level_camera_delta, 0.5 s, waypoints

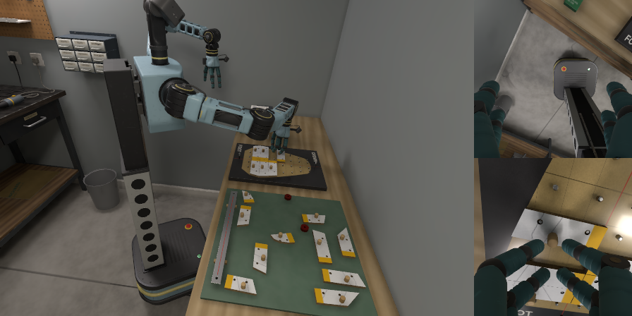R 225 616 1068, -13 99 -2, 12 0 -99, 18, tips 19 -17 131, 19 17 132, -19 12 130, -19 -11 130. L -113 386 1347, 0 100 0, 40 0 -91, 112, tips 19 66 131, 19 -66 131, -19 -66 131, -19 66 131. Base. Camera 678, 3 54 84, 100 -5 0

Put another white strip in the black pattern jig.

R502461483500509501514t500494500i500507500m500512501r500488501 L500500500500500500500 B500500500
